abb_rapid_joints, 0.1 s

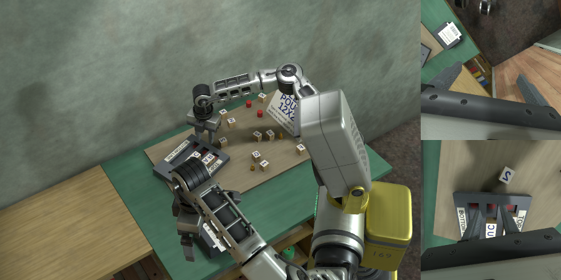R joints 102 53 -114 75 -79 78 120, 516 -374 86, 0 0 -100, -98 19 0, 37. L joints -21 144 55 81 139 -110 37, 372 233 448, 0 0 -100, 0 100 0, 110. Torso joints 381. Base. Camera 160 836 1453, 18 -65 -74, -97 -23 -4
T_ROB_R: MoveAbsJ [102.4,52.9,-113.9,74.8,-79.0,78.4,119.9], vmax, fine, tool0;
T_ROB_R: g_MoveTo 36.9;
T_ROB_L: MoveAbsJ [-21.4,144.2,54.8,81.5,139.3,-110.1,37.2], vmax, fine, tool0;
T_ROB_L: g_MoveTo 110.0;
Set_torso [380.8];
Set_base [0.0,0.0,0.0];

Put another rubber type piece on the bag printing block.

T_ROB_R: MoveAbsJ [104.1,60.7,-116.1,75.1,-79.6,78.5,94.5], vmax, fine, tool0;
T_ROB_L: MoveAbsJ [-21.5,144.1,54.7,81.6,139.3,-110.0,37.2], vmax, fine, tool0;
Set_base [-0.3,0.0,0.0];
